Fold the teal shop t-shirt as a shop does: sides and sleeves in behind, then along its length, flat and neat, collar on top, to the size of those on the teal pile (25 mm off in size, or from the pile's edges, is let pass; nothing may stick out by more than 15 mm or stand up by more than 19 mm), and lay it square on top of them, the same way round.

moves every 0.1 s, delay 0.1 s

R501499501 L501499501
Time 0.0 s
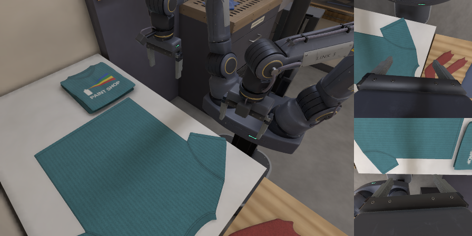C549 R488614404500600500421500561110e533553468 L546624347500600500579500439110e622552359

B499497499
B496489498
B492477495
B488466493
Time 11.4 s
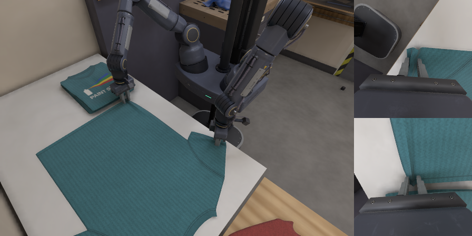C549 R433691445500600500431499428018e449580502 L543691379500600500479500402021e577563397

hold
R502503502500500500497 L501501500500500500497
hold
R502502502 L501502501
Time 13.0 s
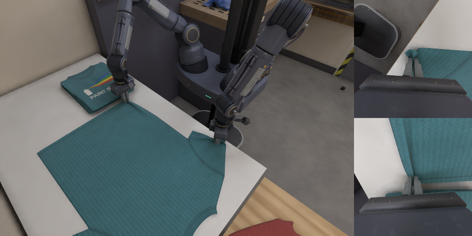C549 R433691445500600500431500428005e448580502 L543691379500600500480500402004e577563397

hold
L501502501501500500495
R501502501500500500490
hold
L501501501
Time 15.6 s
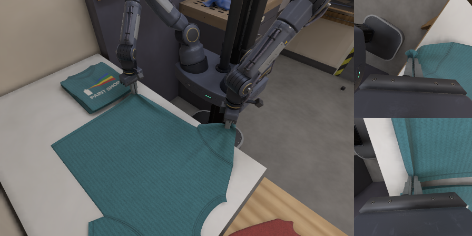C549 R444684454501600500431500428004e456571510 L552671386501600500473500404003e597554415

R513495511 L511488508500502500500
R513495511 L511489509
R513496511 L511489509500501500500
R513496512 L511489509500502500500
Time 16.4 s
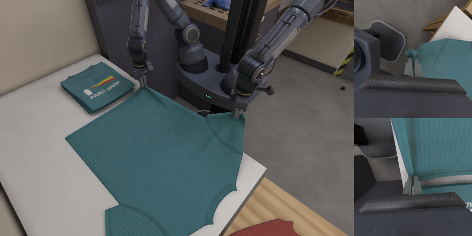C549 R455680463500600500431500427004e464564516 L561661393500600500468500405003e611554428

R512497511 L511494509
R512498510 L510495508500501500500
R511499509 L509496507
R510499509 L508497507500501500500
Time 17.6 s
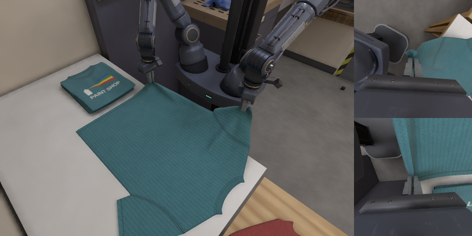C549 R464679471501600500431500427004e471560521 L569658399500600500466500406003e620556438

hold
hold
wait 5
R499498499 L497495497500501500500
R498496498501500501500 L494491494500502500500
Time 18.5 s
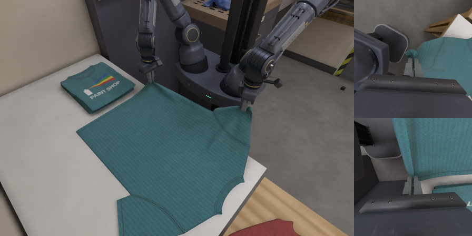C549 R464679471501600500431500427004e471560521 L569658399500600500466500406003e620556438

R497495497 L491489491500503500500
R496495496 L490488490500504500500
R495495495 L489488489500505500500
R495495495 L488488488500506500500
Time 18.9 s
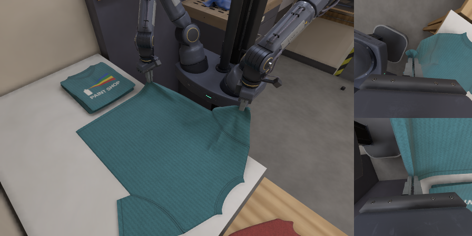C549 R463677469500600501431500427004e471560521 L564653395501600500461500408003e619555436

R494495495 L486488486500506501500
R494496494 L485489485500507501500
R494496494 L484489483500508500500
R493496493 L482490482500509500500
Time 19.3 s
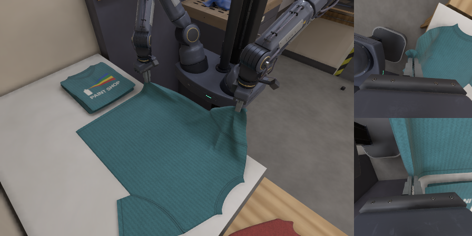C549 R460675467500600501431500427004e470561520 L558649388500600500452500412003e614554431

R492496492 L481491481499509500500
R492497492 L480492480499510500500
R492497492 L480494479500511500500
R492498492 L479496478500512500500
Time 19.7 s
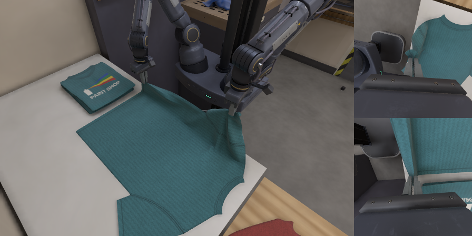C549 R456674463500600501431501427004e469562519 L549645380501600500440500420003e607554424

R492499492 L479498478500512501500
R492500492 L478500479500511501500
R492500492 L478502478499512500500
R492501493 L479503478499512500500
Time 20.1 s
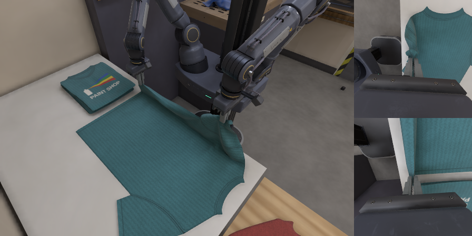C549 R452674459500600501431501427004e466563517 L540645370500600501428501431003e597554415

R492501493 L479505479500512501500
R493502493 L479508479500511501500
R493504493 L480511479499511500500
R493504493 L481512480499511500500
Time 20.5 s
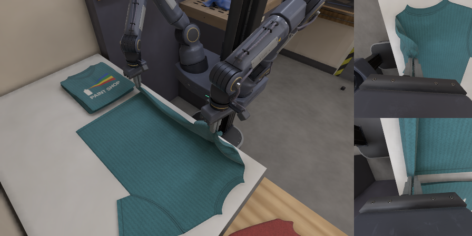C549 R449675456500600501431501427004e463565514 L530648361500600500417500445003e587557407

R493505494 L482514481500510500500
R494505494 L482516482500509500500
R494506495 L483518484499508501500
R495506495 L485519485499508501500
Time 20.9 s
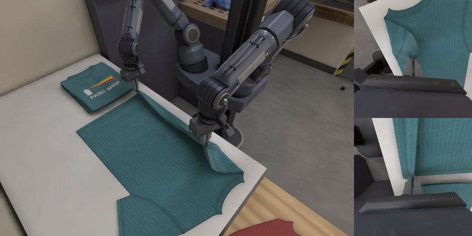C549 R446677453500600501431501427004e460567511 L522654353501600500410501457003e578562398

R495506496 L486520486500507500500
R496506496 L487520487500506500500
R496506497 L489521489500506500500
R497507497 L490521490499505501500
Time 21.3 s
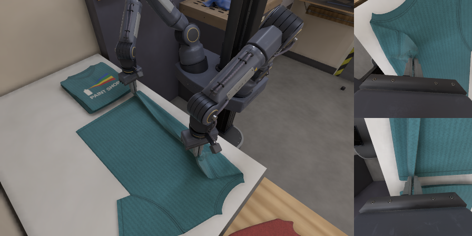C549 R444680451500600501431501427004e458570509 L516663346500600500406501467003e571568392

R497507498 L492521492499504501500
R498507498 L493521493500503500500
R499506499 L495522495500503500500
R499506499 L495521496
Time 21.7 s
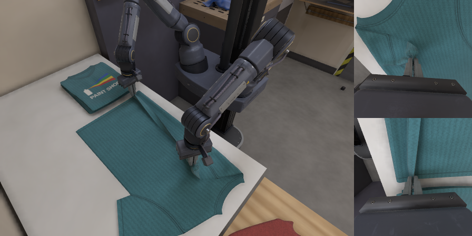C549 R442683450500600501431501427004e455572507 L512673343500600500404500472003e566574386

R499505500 L497519497500502500500
R499506500 L497518498500502500500
R500505500 L498517499
R500504500 L499516499
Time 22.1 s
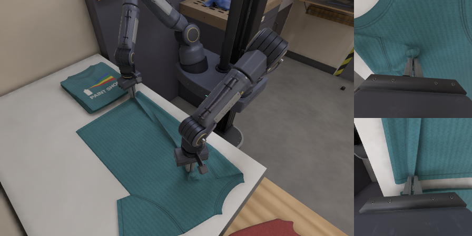C549 R442686449500600501431501427004e454573505 L510681342500600500403500475003e562579383

R500504501 L500515499
R500504501 L501512500
R501502501 L501507501
Re497503502
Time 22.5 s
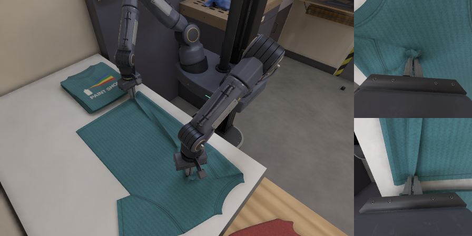C549 R441688449500600501431500428004e453574504 L510688341500600500403500475003e560583381

hold
hold
L500499501500501500500
hold
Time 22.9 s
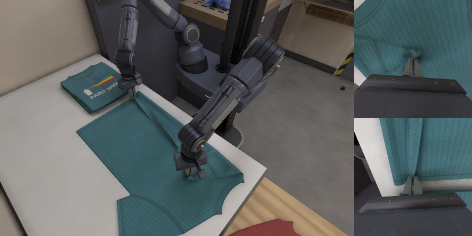C549 R441688449500600501431500427004e453575505 L510688341500600500403500475003e560583381

hold
R501497501 L501492501
R501495501 L502484502500499500500
R502493501499500500500 L503478503
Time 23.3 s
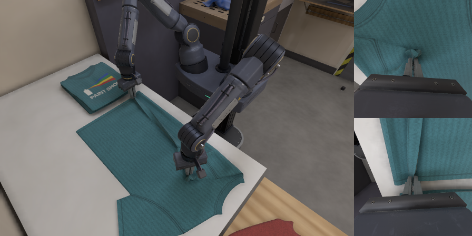C549 R441687449500600501431501427004e453575505 L510686341500600500403500475003e560583381

R502493501 L505477504500498500500
R502492502 L506476505500497500500
R503492503 L507475506500497500500
R503492503 L508474508500496500500
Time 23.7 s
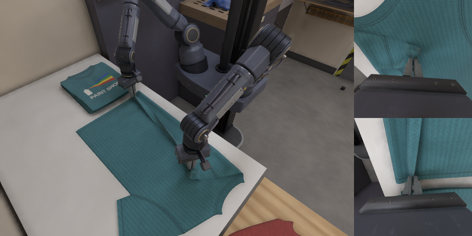C549 R442684450500600500431500427004e454573507 L512676343500600500404500472003e564577384

R504492503500501499500 L510474510500495500500
R504491504 L512474511500495500500
R505491505500500500500 L513474512500494500500
R506491505 L517473516501492500500
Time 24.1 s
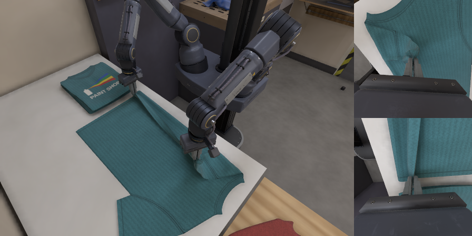C549 R444681451501600500431500428004e456571509 L516665347500600499406500465003e570570390

R507491506 L520472520501490500500
R508491508 L524473524500488500500
R508492509 L526476527500488499500
R509494509 L527482527500487499500
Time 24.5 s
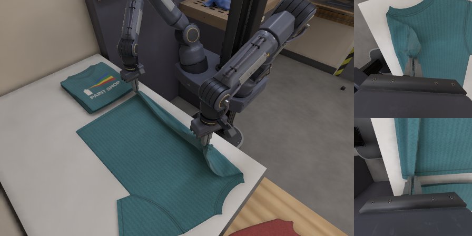C549 R446677454500600500431500428004e459568512 L525654355500600500413499451003e579562398

R509495510 L528487528500486500500
R510495511 L529491529501486500500
R511496511 L529493530501486500500
R511497511 L530495530500486500500
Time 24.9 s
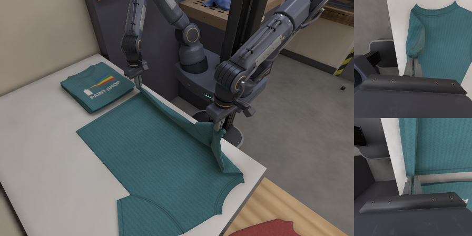C549 R450675458500600500431500428004e463565515 L537649367500600500425500434003e591556409

R511497511 L530496530500486500500
R510498510 L528498528500487499500
R509500509 L526501527501488499500
R508501508 L525507526501488500500
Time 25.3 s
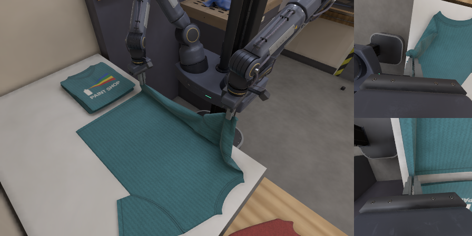C549 R455675462500600500431500428004e467563518 L549648379500600499439500421003e604554421

R507502508 L525512526500488500500
R507503508 L523515524500489500500
R505503506 L518516519500491500500
R504503504 L514517514
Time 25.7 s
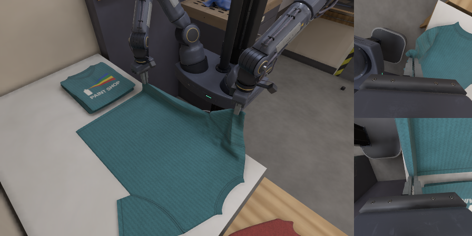C549 R458676465500600500431500428004e468562519 L559654390500600500453500412003e612554429

R503503503 L509515509500498500500
R502503502 L505515506
R502503502 L504515504
R502503501 L503514503
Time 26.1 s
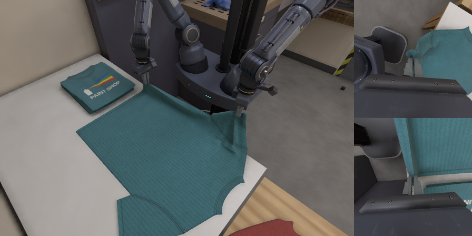C549 R458677466500600500431500428004e468562519 L563660393500600500456500410003e613554430

R501503501 L503513503
R501503501 L502512503
R501503502 L502512502
R501503501 L501511501
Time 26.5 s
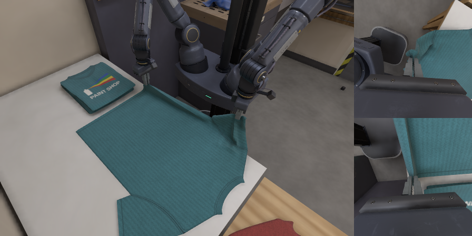C549 R459679466500600500431500428004e467563519 L563666394500600500456500410003e610554427

R500502501 L501509501
R500501501 L501505501
hold
hold
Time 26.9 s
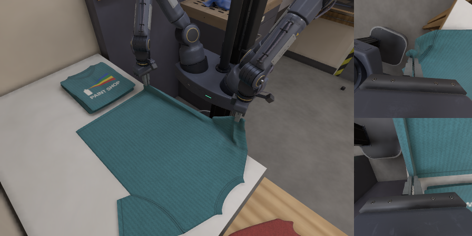C549 R459680466500600500431500428004e467563518 L564670394500600500456500410003e608554424

hold
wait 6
R500499499 L497502497500501500500
R499499498 L494504494500503500500
R498499498 L491505491500504500500
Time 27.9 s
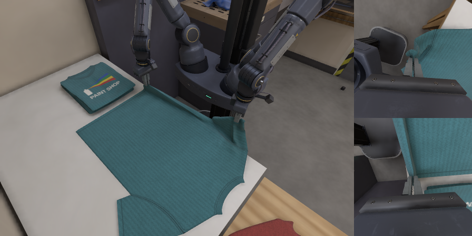C549 R458680466500600500431500428004e466563518 L563670393500600500455500411003e607554423

R497499498 L490505490500505500500
R497499497 L488505489500506500500
R496499496 L487505488499506500500
R496499496 L486505486499507501500
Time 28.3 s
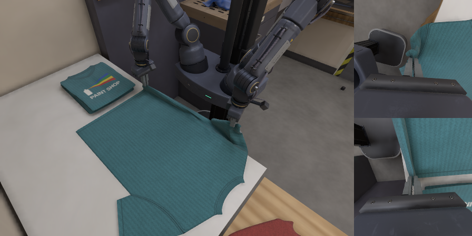C549 R457680465500600500431500428004e466564517 L558673388501600500448501415003e601554417

R496499496 L486505486500508501500
R496499496 L485505485500508500500
R495499495 L484505484500509500500
R495500495 L483504483500510500500
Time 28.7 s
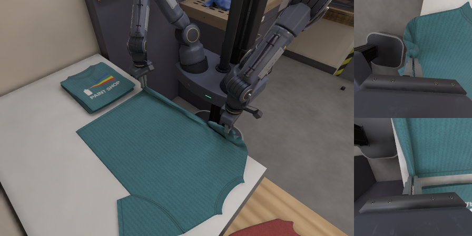C549 R455680463500600500431500428004e464564516 L551675382500600500438500421003e594556410

R495501495 L483504483500510500500e482506486
R494501495 L482503482499511500500e481506486
R494501494 L481503482499512501500
R494501494 L481503481500511501500
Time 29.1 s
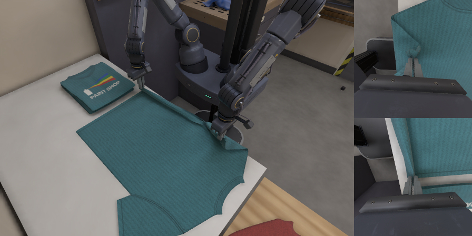C549 R452680460500600500431500428004e463566515 L543677374500600500427500432003e586559404

R494501494 L482504481500510500500
R494501494 L482504481500510500500
R495502495 L482503482499510500500
R495502495 L483503482499509500500
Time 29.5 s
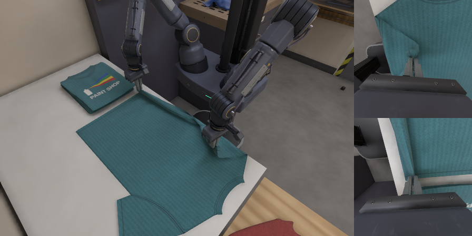C549 R449681457500600500431500428004e460567513 L535679366500600500417500444003e580563397

R495502495 L483503483500509500500
R496503496 L484503483500508501500
R496503496 L484503484500508501500
R496502496 L486502485500507500500
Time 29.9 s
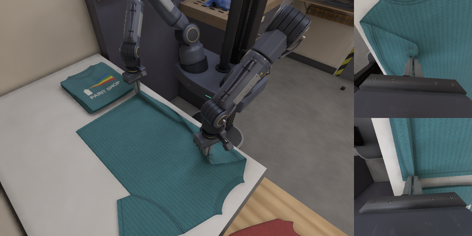C549 R447682455500600500431500428004e458569511 L528680358500600500411500455003e575567391

R496502496 L486502486500507500500
R496503497 L487502487499506500500
R497503497 L489502487499505500500
R498502498 L490501490500505500500
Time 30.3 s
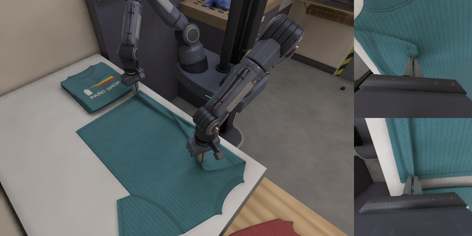C549 R445684453500600500431500428004e457571509 L521682352500600500407500464003e571572387

R498502498 L492501491500504501500
L495501495
L499499498500501500500
hold
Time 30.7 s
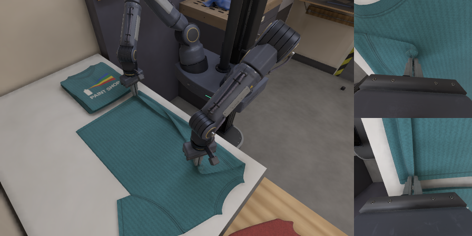C549 R444685452500600500431500428004e456572508 L518682349500600500405500468003e569575385

hold
L501500501
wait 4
R500500500 L499500499
R499501499 L497502497500501500500
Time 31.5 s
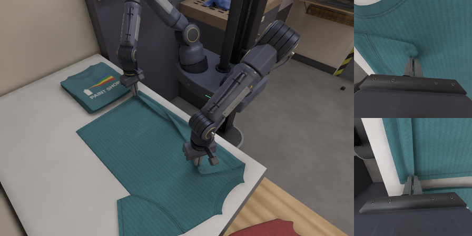C549 R444685452500600500431500428004e456571508 L518682349500600500405500468003e569575385

R498502498 L496503496500502500500
R498502498 L495504495500502500500
R498502498 L495504494499502500500
R498502498 L495504493499503501500
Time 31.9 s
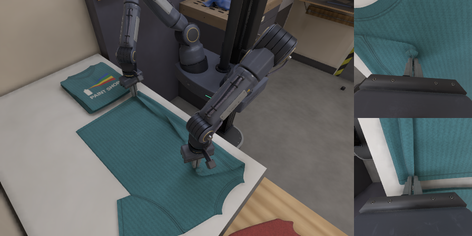C549 R443686451500600500431500428004e455572507 L516684347501600500405501470003e567577383

R498502498 L495504494
R498502498 L495504494500502500500
R498501498500499501500 L495504495500502500500
R498501499500499501510 L496503496500502500510
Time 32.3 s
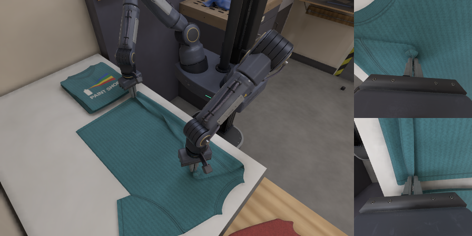C549 R442687450500600500431500428004e454574506 L514686344500600500404500473003e565580381

R498500499499500500504 L497501498500501500505
R498500498499500500510 L497499499500500500511
R498500498500500500500 L497499500
R498499498500500500510 L498499500500500500510
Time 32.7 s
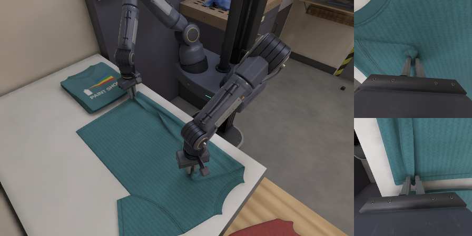C549 R441687449500600499431499427013e453574506 L512687343500600500403500474007e564582380

R498499498 L497499500
R498499498500500500508 L497499500500500500522
R499500498 L497500499
R499500497500500500508 L497499499500500501507
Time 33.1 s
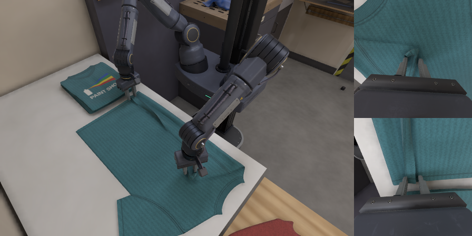C549 R440687448500600500431500427028e453575505 L511687343500600500403501474029e563582380

R498499497 L497499500
R498499498 L497499500
hold
hold
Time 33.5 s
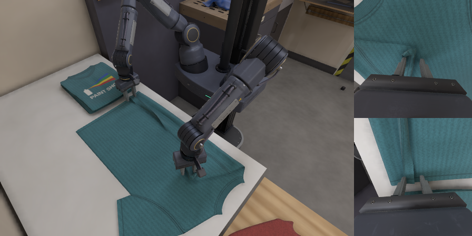C549 R439687447500600500431500427036e452575504 L509687342500600500403500474036e562583380

L501499500
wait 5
R500499501500500500526 L501499501499500500530
hold
hold
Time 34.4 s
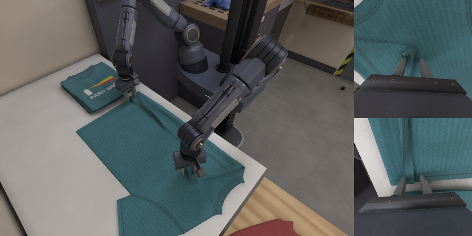C549 R439687447500600500431500427036e452576504 L509687342500600500403500474036e562583380

hold
L500500500
hold
hold
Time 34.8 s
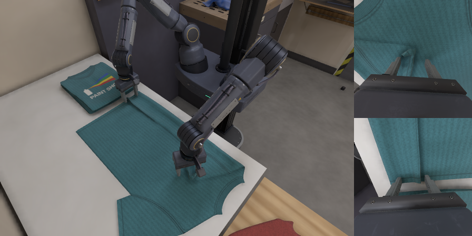C549 R439687447500600500431500427062e452576504 L509687342500600500403500474066e562583380

hold
L501499501
hold
R501498500 L501500504500501500500
R501496500 L500501508
R501495500 L500501513500502500500
R500495501 L500502515500502500500
